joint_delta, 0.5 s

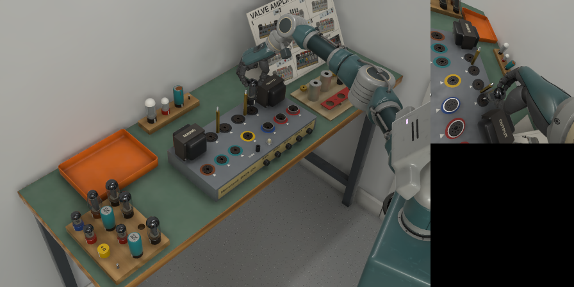R joints 84 57 -74 35 108 -70 -53, 636 -530 180, 0 1 -100, 90 43 1, 26, tips 15 25 124, 24 66 126, 5 66 125, -11 43 56, -22 42 51. Torso joints 673. Base. Camera 103 646 1175, 35 -62 -70, -87 -49 0

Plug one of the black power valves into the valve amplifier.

R480500506503504514495485t504534486i497481493m500484493r500500500l500500500 B500500500
